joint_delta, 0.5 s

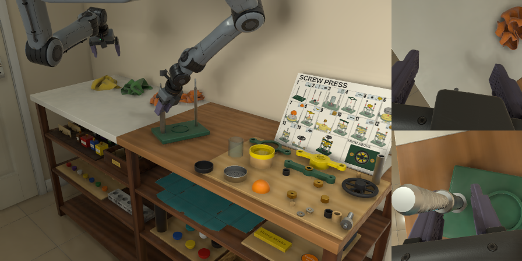R joints 51 23 -107 78 -14 -18 -114, 437 10 125, 28 48 -83, 87 -50 0, 36. L joints 12 9 -2 94 3 -73 18, 608 324 320, 54 16 -83, 31 -95 2, 94. Torso joints 781. Base. Camera -896 -480 648, 89 23 -40, 24 -97 -2

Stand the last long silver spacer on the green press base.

R518589494620500468496500 L500500499500500500500500 B500500500
